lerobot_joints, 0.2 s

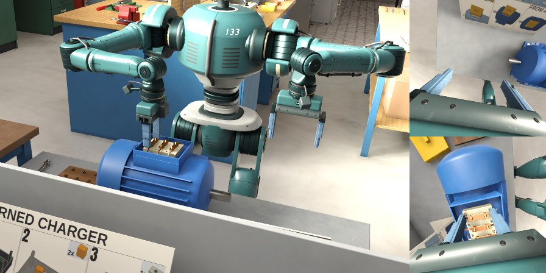R joints 82 31 -83 109 -95 95 -12, 407 -82 254, 0 0 -100, -100 0 0, 55. L joints 108 73 -99 119 -81 94 -134, 378 316 325, 0 -1 -100, 0 -100 1, 110. Torso joints 459. Base. Camera 1507 409 850, -86 -26 -44, -31 95 5
{"right_j1.pos": 82.4, "right_j2.pos": 30.6, "right_j3.pos": -83.4, "right_j4.pos": 109.2, "right_j5.pos": -95.4, "right_j6.pos": 94.8, "right_j7.pos": -12.0, "right_grip.pos": 50, "left_j1.pos": 108.3, "left_j2.pos": 72.7, "left_j3.pos": -99.4, "left_j4.pos": 118.8, "left_j5.pos": -80.9, "left_j6.pos": 94.2, "left_j7.pos": -133.9, "left_grip.pos": 100, "t1.pos": 459.1, "forward.pos": 0.0, "left.pos": 0.0, "turn_left.pos": 0.0}

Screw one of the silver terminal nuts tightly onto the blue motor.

{"right_j1.pos": 82.4, "right_j2.pos": 30.6, "right_j3.pos": -83.4, "right_j4.pos": 109.2, "right_j5.pos": -95.4, "right_j6.pos": 94.8, "right_j7.pos": -12.0, "right_grip.pos": 57, "left_j1.pos": 108.3, "left_j2.pos": 72.7, "left_j3.pos": -99.4, "left_j4.pos": 118.8, "left_j5.pos": -80.9, "left_j6.pos": 94.2, "left_j7.pos": -133.9, "left_grip.pos": 100, "t1.pos": 459.1, "forward.pos": -0.1, "left.pos": -0.1, "turn_left.pos": 0.0}
